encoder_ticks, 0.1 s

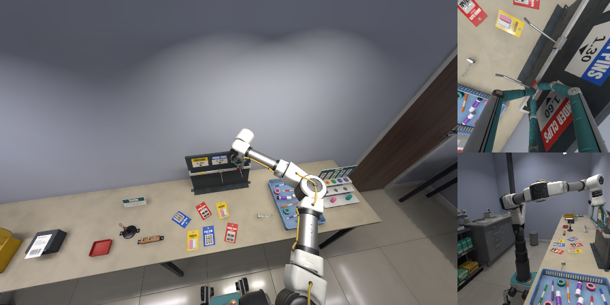R joints 101 34 -93 83 89 -86 49, 725 -193 276, 20 0 -98, 98 0 20, 13, tips 0 -1 198, 17 8 200, -17 9 200. Torso joints 414. Base. Camera 67 -20 1101, 69 -11 -72, -15 -99 0
3202,2434,988,2988,3065,1067,2601,13,0,-1,198,17,8,200,-17,9,200,414,0,0,2048

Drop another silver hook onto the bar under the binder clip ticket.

3196,2432,987,2985,3066,1066,2606,0,0,4,196,4,3,197,-3,4,196,414,0,0,2048
